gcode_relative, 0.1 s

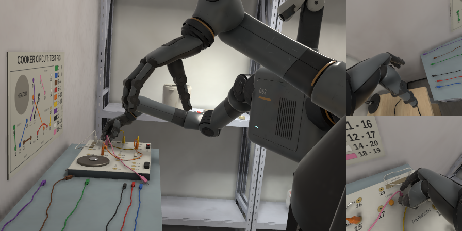R 454 -740 66, 44 37 -82, 46 -88 -15, 7, tips 17 30 123, 25 62 125, 6 44 74, -13 40 65. L 547 183 372, 0 0 -100, -100 0 0, 96, tips 17 13 122, 29 -106 123, 6 -107 125, -18 -107 121. Base. Camera 769 811 468, -37 -91 -17, -93 36 8

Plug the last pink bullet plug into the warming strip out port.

T1 G91 G1 X-2.2 Y9.7 Z17.5 A-0.7 B1.0 C2.5 S6.6
